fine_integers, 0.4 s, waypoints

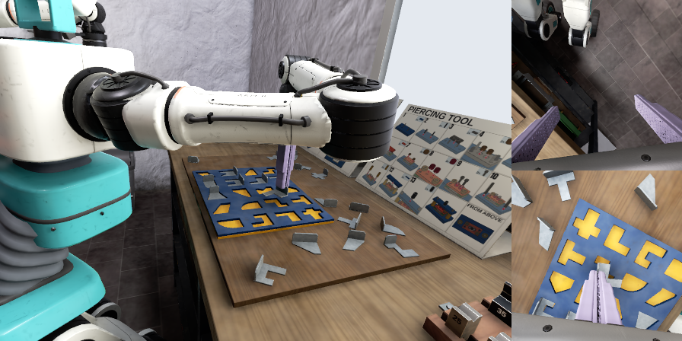R 368 -359 75, 1 1 -100, -93 37 -1, 1. L 331 276 181, 0 0 -100, -31 95 0, 128. Base. Camera -229 -604 350, 82 44 -36, 50 -86 8
36759,-35906,7481,-17622,25876,-17,144,33094,27550,18143,-4980,30991,49,12800,0,0,0

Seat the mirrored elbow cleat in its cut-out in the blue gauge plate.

33072,-41702,7059,-13547,28339,-66,44,33060,27567,18104,-4872,30980,50,12800,-87,1,1
